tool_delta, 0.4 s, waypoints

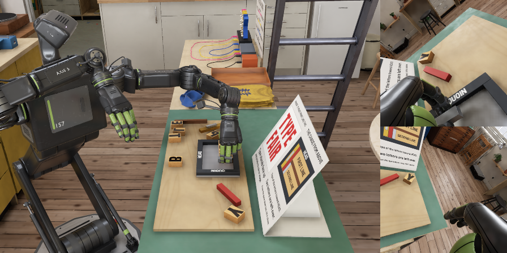R -218 563 1049, 0 100 0, 65 0 -76, 96, tips 15 -12 123, 21 106 124, 4 106 125, -13 107 122, -28 104 102. L 101 763 1183, -1 100 0, 4 0 100, 11, tips 15 -34 124, 24 -60 125, 7 -60 125, -10 -43 55, -22 -42 51. Base. Camera 828, -1 47 88, 100 3 0

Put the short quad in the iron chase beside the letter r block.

R500500500500500500500t500500500 L497504521500500499489t503484494i498509497m499508497r500500500l500500500 B501500500
